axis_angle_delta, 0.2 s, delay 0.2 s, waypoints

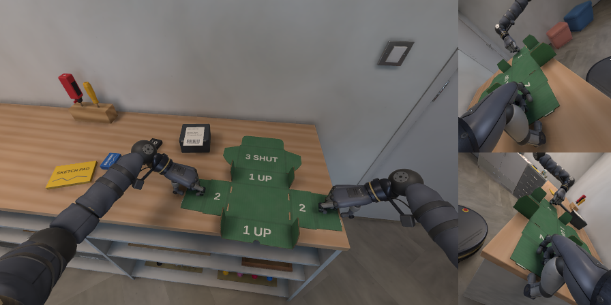R 521 -256 -1, -1 12 -99, -3 99 12, 28, tips 16 17 106, 16 77 108, 6 43 74, -10 40 66, -21 39 60. L 508 223 0, 0 -12 -99, -2 99 -12, 28, tips 16 -17 107, 16 -77 108, 6 -44 74, -10 -40 66, -21 -39 60. Base. Camera 130 15 622, 70 13 -71, 18 -98 0

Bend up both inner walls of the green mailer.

right position: 0.0 0.8 0.0; rotation: -0.08 -0.05 -1.00 1.0; gripper: 2.8; thumb: 0.0 0.0 0.0; index: 0.0 0.0 0.0; middle: 0.0 0.1 0.0; ring: 0.0 0.0 0.0; little: 0.1 0.0 0.0
left position: 0.0 -0.9 -0.1; rotation: 0.52 -0.44 0.74 0.4; gripper: 2.8; thumb: -0.1 0.0 0.0; index: 0.0 0.0 0.0; middle: 0.0 0.0 0.0; ring: 0.0 0.0 0.0; little: 0.1 0.0 0.0
base: 0.0 0.0 0.0
